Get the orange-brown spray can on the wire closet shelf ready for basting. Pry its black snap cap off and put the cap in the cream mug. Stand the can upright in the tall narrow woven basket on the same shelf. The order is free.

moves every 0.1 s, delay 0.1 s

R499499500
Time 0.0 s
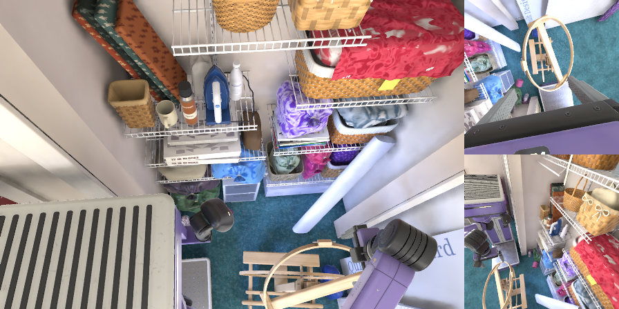C564 R585706275500600500509500400110e537677217

R499497500
R499492500e500494500
R499486500e500487499
R499481499e500481499
R499476499e499479501
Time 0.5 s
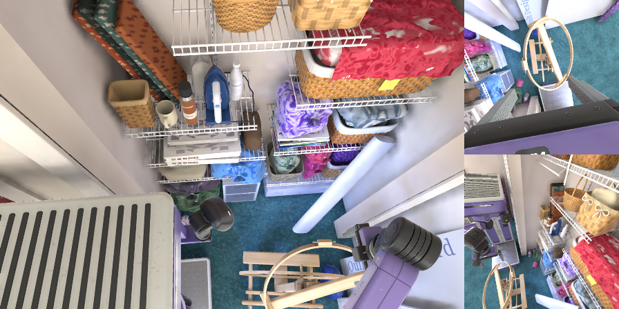C564 R585702275500600500509500400110e537674217

R499473500e499478503
R499476500e500479502
R499479500e500480500
R499480500e500481500
R499480500e500481500
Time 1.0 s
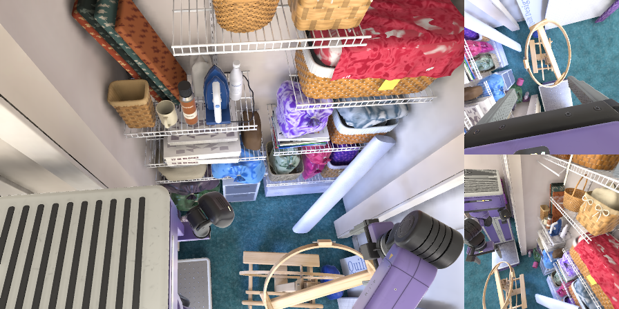C564 R585689275500600500509500400110e537662217

R499480500e500481500
R499481500e500481499
R499480500e500481499
R499479500e500481500
R499480500e500481500
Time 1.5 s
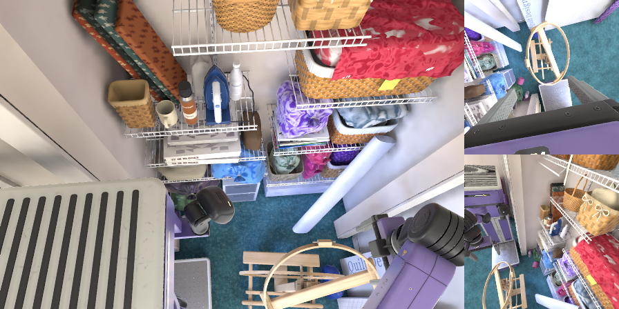C564 R585678275500600500509500400110e537651217

R499480500e500481500
R499479499e500481500
R499480499e500482500
R499481500e500482499
R499484500e501483498
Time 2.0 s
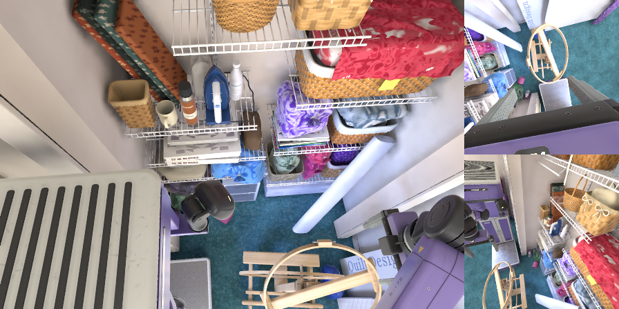C564 R585668275500600500509500400110e537640217

R499488500e501487497
Re501494498
hold
hold
hold
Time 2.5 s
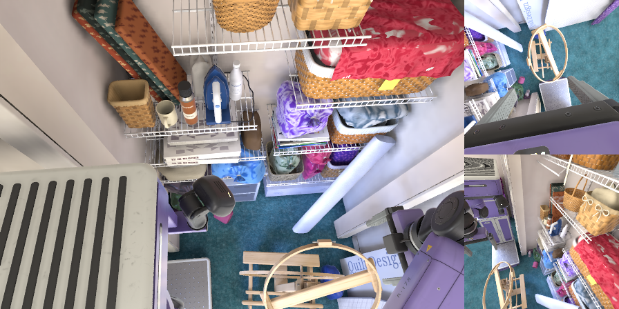C564 R585664275500600500509500400110e538635216

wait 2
R500499502500499499500
R501502511500498498500
R502507523500496496500
R503511537500493493500
R504515549500491491500
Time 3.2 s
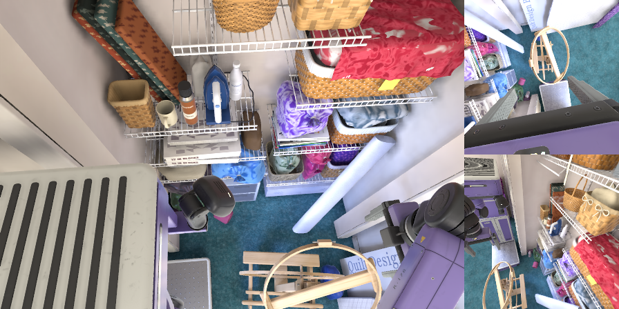C564 R586666281503600500513500401110e539636219

R501519562501488490500
R496521574503485488500e507504533
R489522584504482486500
R478523593505479485500
R466524600507476485500
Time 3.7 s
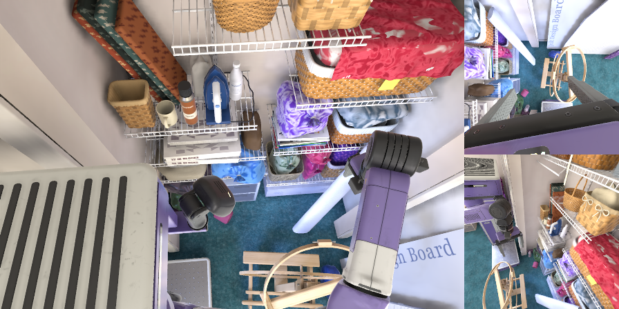C564 R585677317523597506537497407110e543639237

R453524604508473486500e500508547
R438523605510471486500e497508548
R423522604514469487500e496512547
R409521599517468489500e494515546
R395519588518467491500e491515545
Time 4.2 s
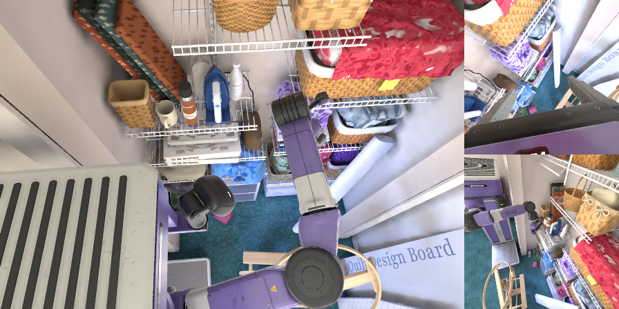C564 R551693380536583543581496441110e541646269

R383516573517466494500e489516543
R379514554516467497500e488516539
R382511535514469500500e488514533
R392509519511472502500e488512528
R408507507508476502500e489510523
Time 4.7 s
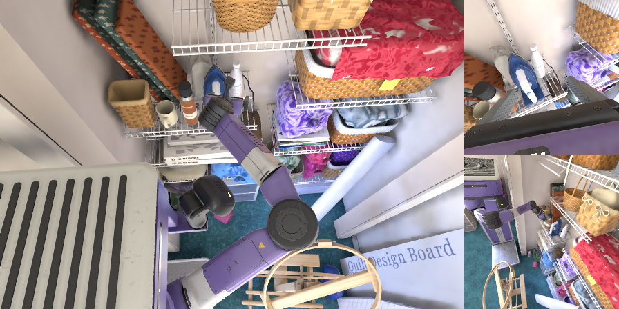C564 R487702411504564577600498497110e533653290

R429505500506482502500e492509517
R452503497504488502500e495507511
R476501497502493501500e499505504
R492499497e500501500
Re501500499
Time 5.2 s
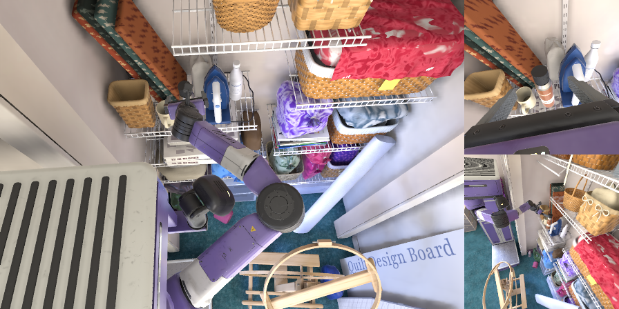C564 R460705411483558580598500521110e530655296

hold
hold
hold
R500498499
R500497498
R500497497
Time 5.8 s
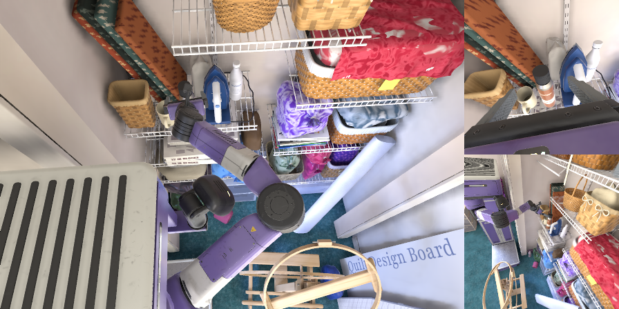C564 R459705411483558580598500521110e530655296

hold
hold
hold
R499498499e503510501
Re506527503
Re507537504
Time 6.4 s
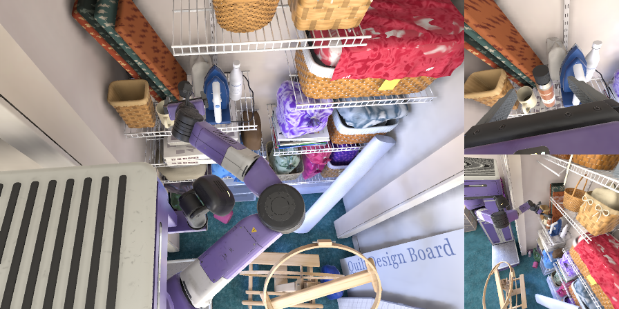C564 R460704411483558580598500521110e531657296

Re505540505
Re503543506
Re500542506
R499498499501500500500
hold
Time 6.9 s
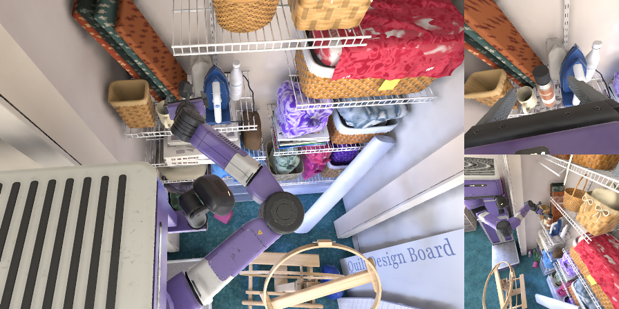C564 R460704411483558580598500521110e533679299

hold
hold
hold
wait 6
R498504504500500500470
R497510511
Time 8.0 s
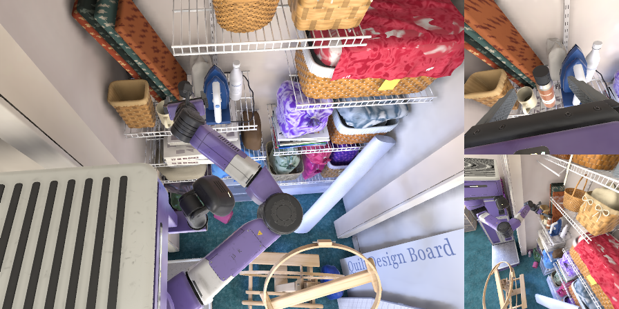C564 R460704411482557580598500521110e533680299

R496516518
R495519523
R494522526
R494522528
R495520525501500500500
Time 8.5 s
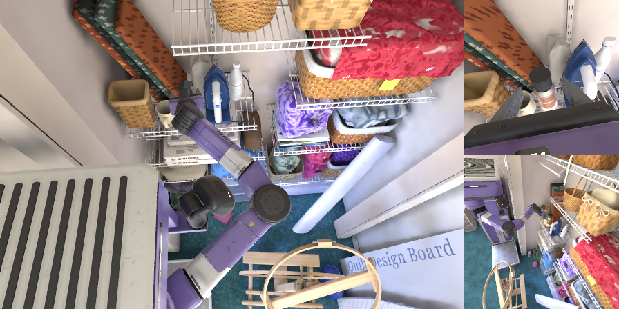C564 R457715424482558580598500522080e527685306

R495515522
R496511516
R496508511
R498503505
hold
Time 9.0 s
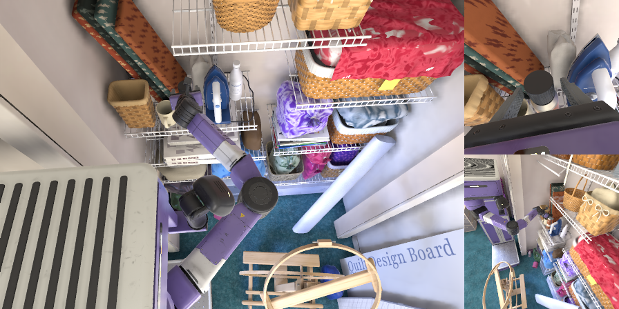C564 R455723434482557580598500522080e520690312

hold
R500497499500500500460
R500498499500500500460
R500498499500500500460
R500498498500500500460
R500498498500500500490
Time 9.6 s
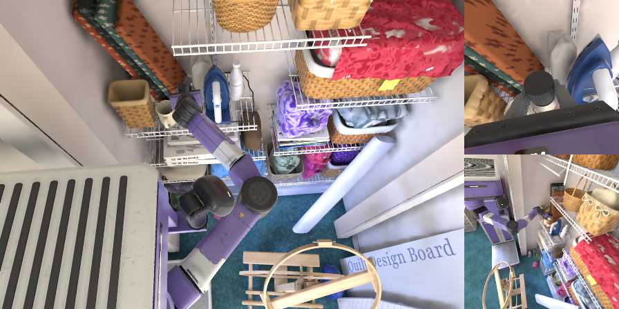C564 R455723434482557580598500522048e520690313

R499498499500500500490
R499498499500500500490
hold
R500499499
R499504500
R499509500500500501500e498510501
R499510500500500503500e499512500
R498511500499500504500e499510500
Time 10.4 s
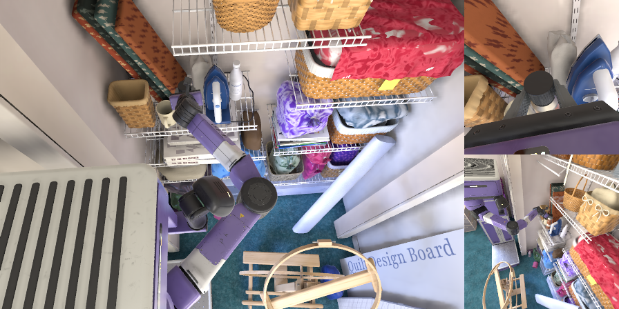C564 R455723434482556581598500522048e519691313

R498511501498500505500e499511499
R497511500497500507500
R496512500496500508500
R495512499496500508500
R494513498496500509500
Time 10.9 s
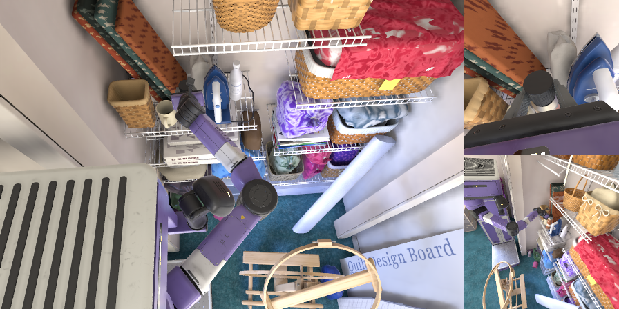C564 R455723435480555581598504522048e520693312

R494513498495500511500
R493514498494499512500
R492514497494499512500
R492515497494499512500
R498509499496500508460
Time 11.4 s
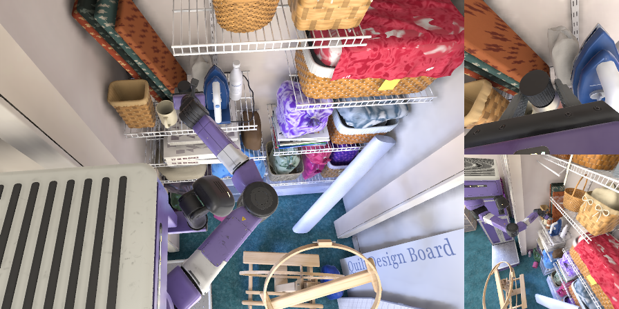C564 R454725435474554580597515521058e520696311

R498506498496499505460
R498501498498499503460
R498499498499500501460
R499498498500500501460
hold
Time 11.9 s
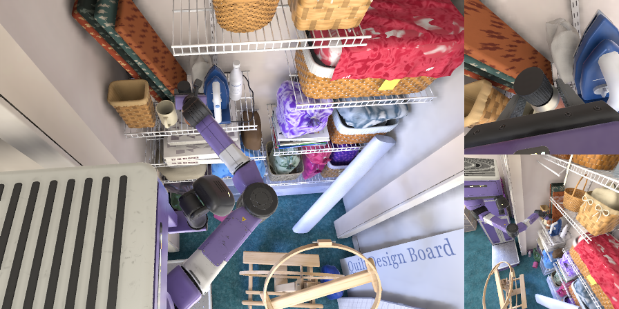C564 R454727435470556578595522521063e520697311

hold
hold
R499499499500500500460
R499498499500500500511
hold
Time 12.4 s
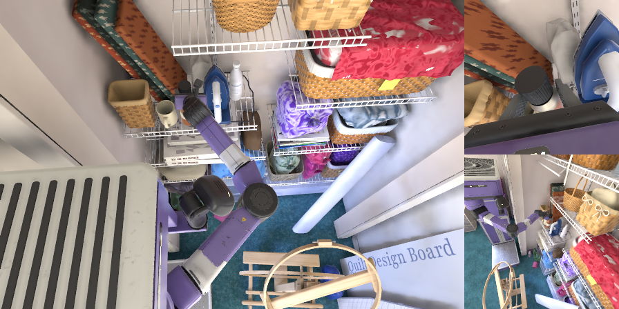C564 R454727435470556578595521521058e520697311

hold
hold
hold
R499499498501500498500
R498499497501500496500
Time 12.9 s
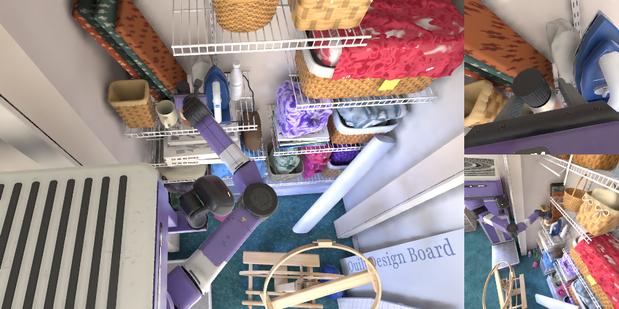C564 R454727435470556578595521521069e520697311

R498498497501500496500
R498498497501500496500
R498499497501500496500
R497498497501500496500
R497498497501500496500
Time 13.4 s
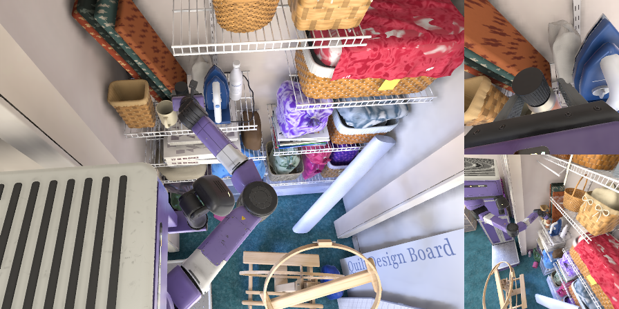C564 R453727434474556579597513522069e520696311

R498498497501501495500
R498498497501501495500
R497498497501500496500
R498499497501500496500
R498498497501500496500
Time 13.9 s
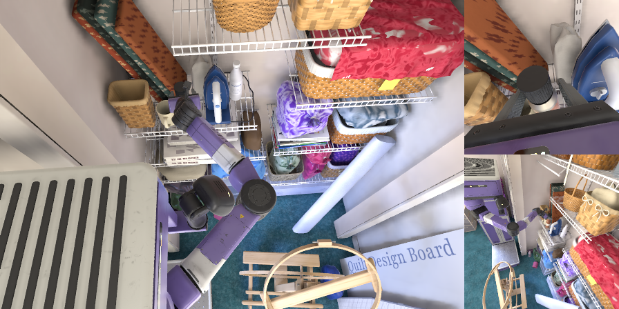C564 R452727433480557580598505521069e519694312

R498493498501500497500
R499488499502500498500
R499479499504500500500
R499471499505500501500
R499473500505500501500
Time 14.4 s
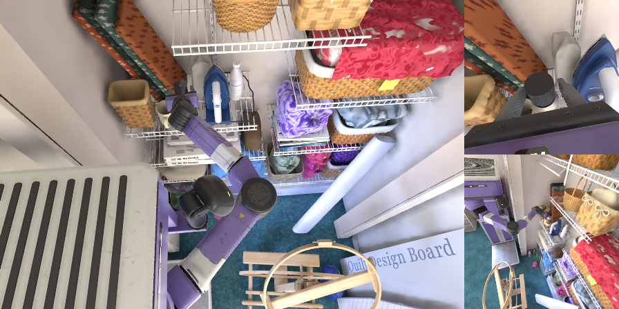C564 R451721433482553583598500521069e519692313

R500481500504500501500
R500489499
R499495499
hold
hold
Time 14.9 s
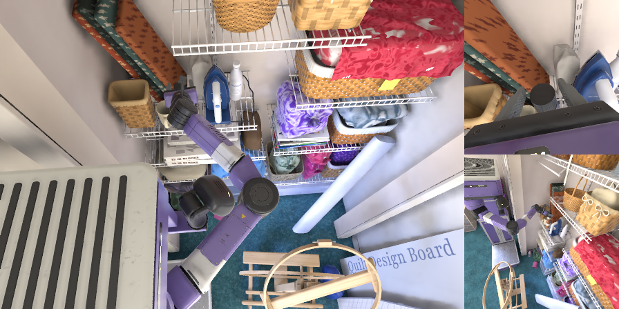C564 R451714433481549585598500522069e520690312

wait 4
R499499499
hold
hold
hold
R499498498500500500473
hold
hold
hold
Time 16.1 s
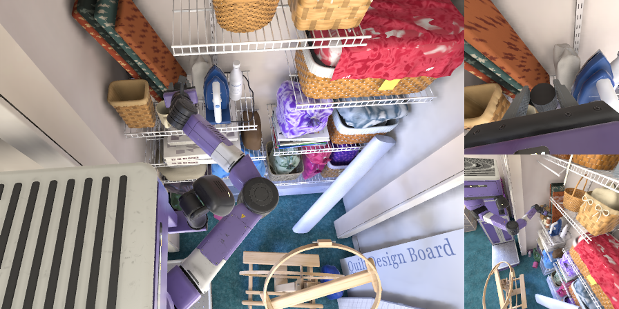C564 R451714433481550585598500522048e520690312

hold
R500498499500500500492
Re499508500
Re497515501
Re496519501
R499497499e495519501
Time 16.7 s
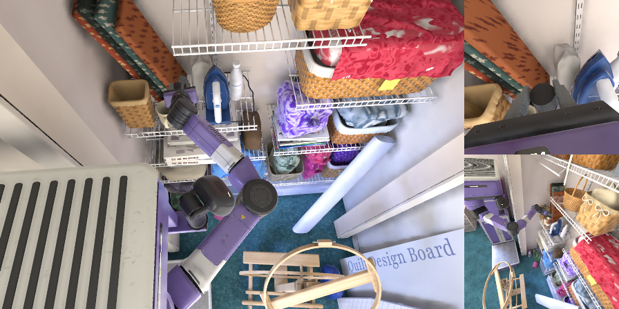C564 R451714433481550585598501522048e519695312

R499491499e497508501
R500484498
R500476498
R499471499
R494473499
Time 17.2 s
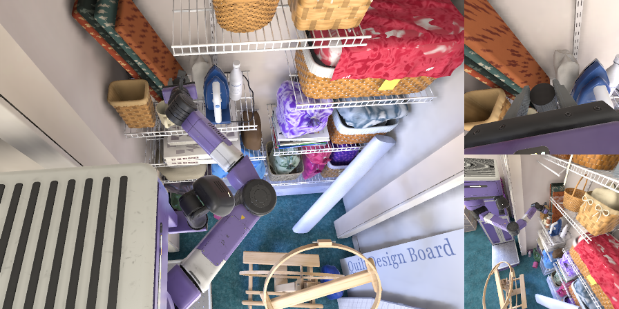C564 R451706433481550585598501521048e519694313

R488478500e490495509
R476487502e480507515
R464496503500501500500e471512520
R461504503501502499500e471513518
R466514502e477511513
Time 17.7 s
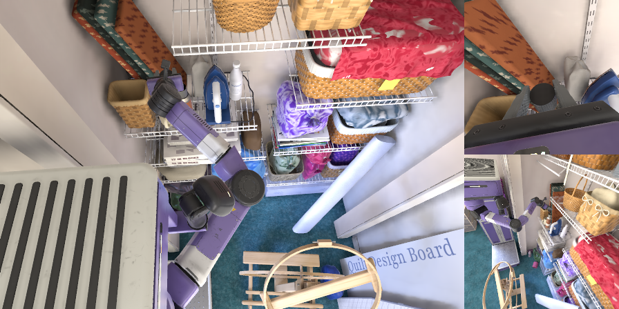C564 R438700435482550585598501521048e510692319

R479526501e487517505
R491538500e494525499
R496543499e498529495
R498542498
R499537498
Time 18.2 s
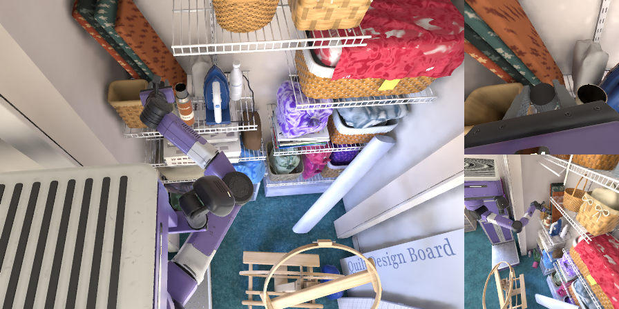C564 R430719435483550585598500520048e503704322

R499531499
R499523499
R500515499
R500507498
hold
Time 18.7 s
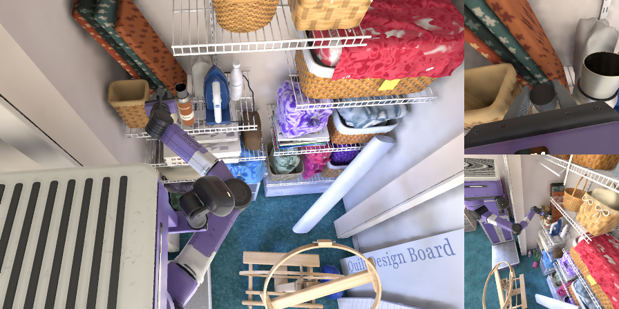C564 R430733435483550585598500520048e503713319

hold
R499498499
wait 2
R499507499
R499516499
R499519499e496516495
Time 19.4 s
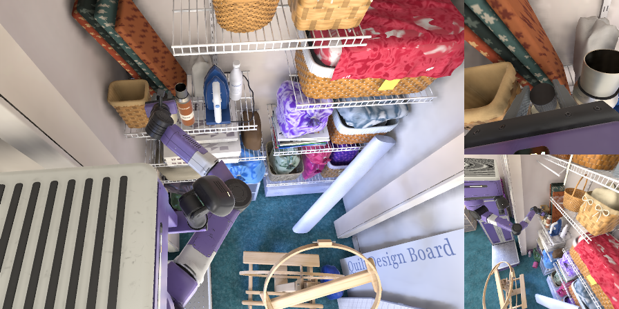C564 R430736435483550585598500520048e502715318

R499519499
R499518498
R500514498500500500510
R500507499500500500507
R500501499
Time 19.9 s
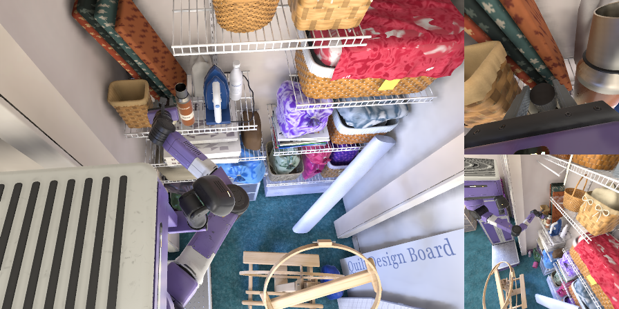C564 R430745435483550585598500520048e501721317

hold
hold
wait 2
R499498499
hold
hold
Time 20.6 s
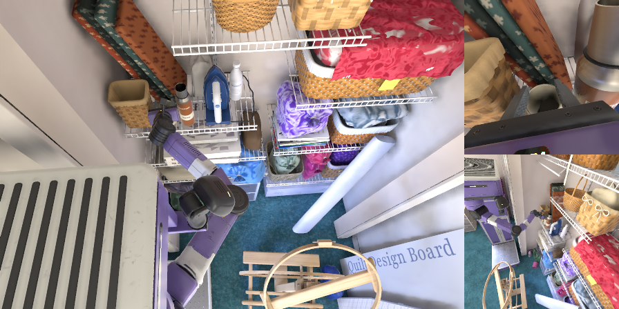C564 R430746435483550585598500520055e501721317

hold
R500491497
R501483494
R503479484
R504479474
R506476466
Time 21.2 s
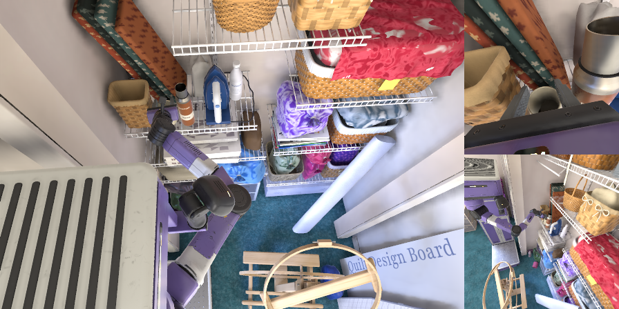C564 R430740432483550585598500520055e504719316

R508473462e521498486
R515471468501500501500
R521470478502500501500
R528468489503499501500
R533469497503499501500
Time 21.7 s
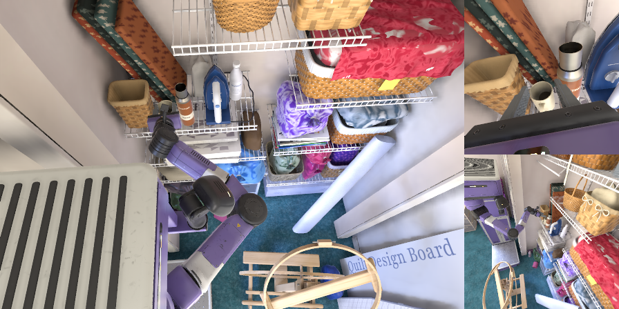C564 R438726416482548586598500520055e516716308

R531472501504499500500
R526477501503499500521e515492488
R520482500502500501500
R513487500502500501500
R506493500
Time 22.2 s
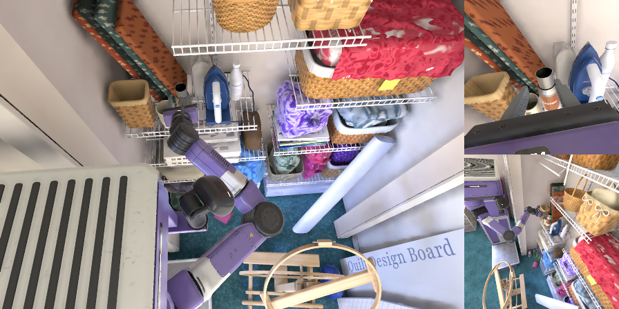C564 R453713416480543588598501522056e526711301

R501497499
hold
hold
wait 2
Re496508501
Re489521502
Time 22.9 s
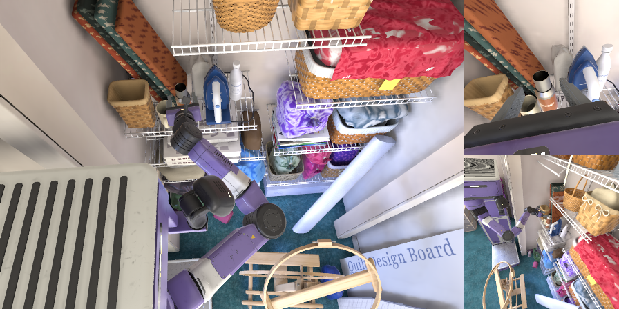C564 R455711416480542589598501522076e527710300

Re484529502
Re481530502
Re480529502
R499498499e479528503
Re479525503
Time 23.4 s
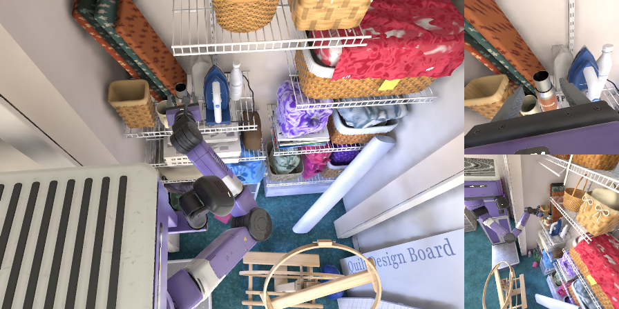C564 R455711416480542588598501522076e518724301

hold
hold
R500498498
hold
hold
R499502505e501496502
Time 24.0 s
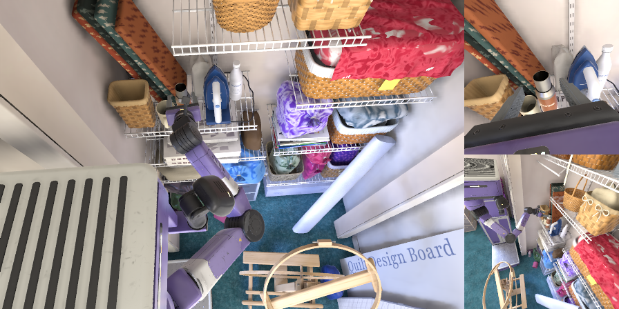C564 R455711416480542589598501522076e513731302

R497505512e503490504
R495507517
R495509521
R494510522e496491510
R495509521e500486510
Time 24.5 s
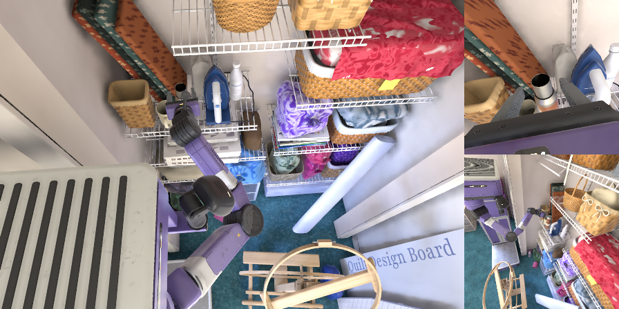C564 R453716426480542589598501522076e512727305

R496506516e499490508
R497504510
R499501504
hold
hold
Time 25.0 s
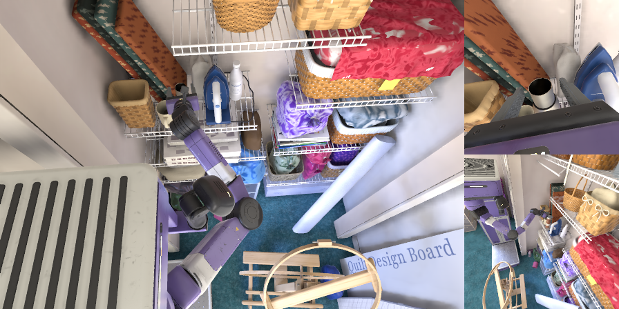C564 R451719433480542589598501522076e511723309

R499498498500500500460
R499498498500500500460
R500498499500500500460
R500499499500500499460
R499499499500500499460
R500499499500500500490
R500499499500500500490
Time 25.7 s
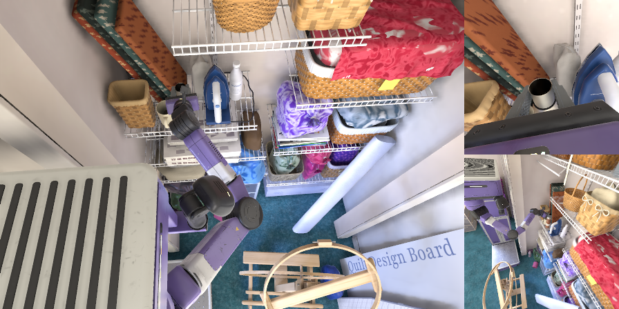C564 R451719433480542589598500522043e511723309

R499499498500500500490
hold
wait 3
R499498499
Re506490500
Re511483500
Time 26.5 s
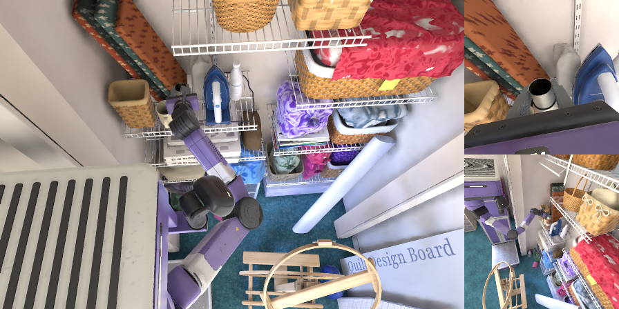C564 R451719433480542589598500522043e511723309

R500497498e511483500
R500490498e508485501
R500481497
R499471492
R498464487501500500500
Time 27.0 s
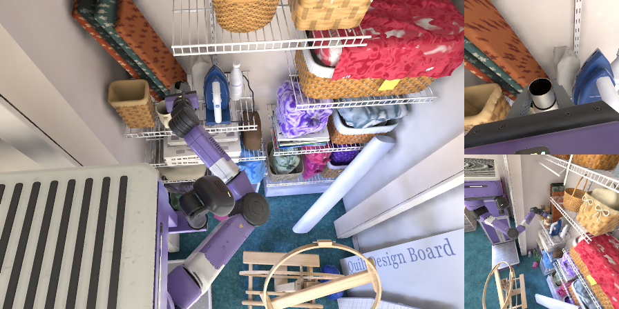C564 R451714432480543588598501522043e516714309

R497458482
R496456478e507479501
R492455479e504478503
R488455483501499500500e501475506
R482455488501498500500e496471510
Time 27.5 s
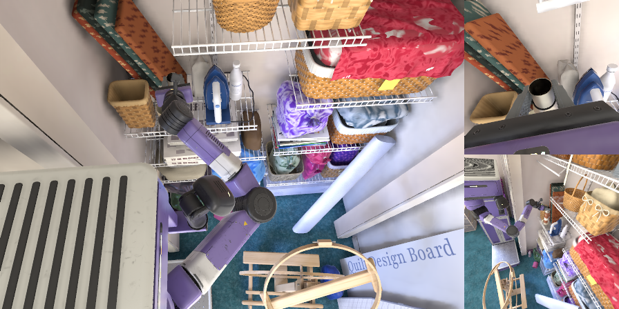C564 R448692422480542588598501522043e519702311

R477456492501497500500e489473514
R472456496501497500500e476485521
R471458498501497500500e466498525
R469461501501497500500e458502527
R467465503501497500500e452503527
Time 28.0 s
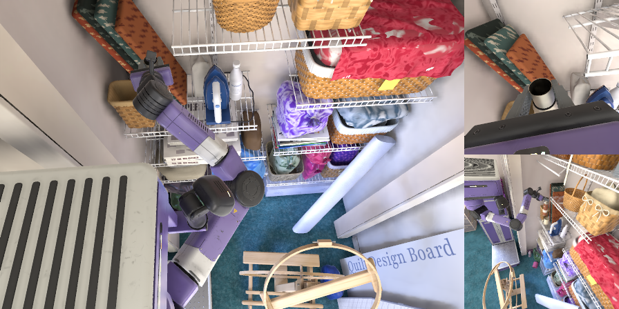C564 R435669420475542587596500527043e509692320

R461476508501497501500e451502524
R458486514501498501500e451503520
R457492517501498500500e453502516
R457495517501497500500e454501513
R462496515501497500500e461500509
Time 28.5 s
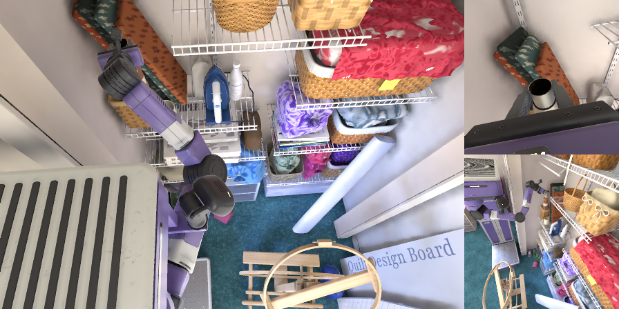C564 R413660427470542586595500533043e483692332

R468497512500498500500e465500506
R477496508e472499504
R484497505501499500500e481501502
R493497502e490502501
hold
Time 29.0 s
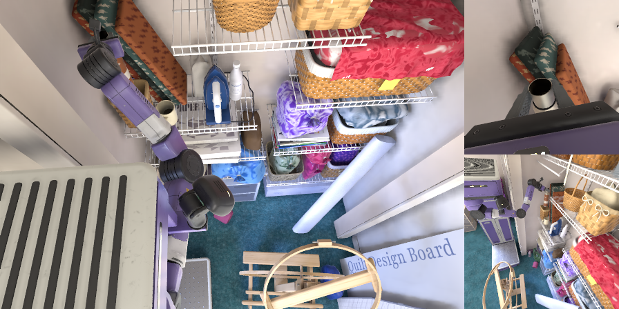C564 R399660433468542585593500536043e464693335

R500498498
hold
R499499498
R499506498e507502499
R500515498500499500500e515504498
R501525499e522508496
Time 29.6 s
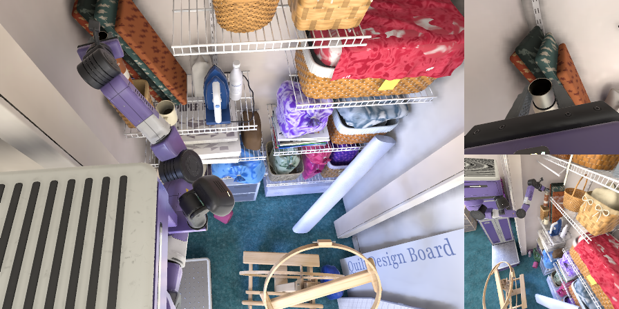C564 R398661433468542585593500536043e465693335

R500533499500498500500e525510495
R499540499500498500500e528511493
R499545498500498500500e528508493
R500548498500498500500e524513492
R501548498499498500500
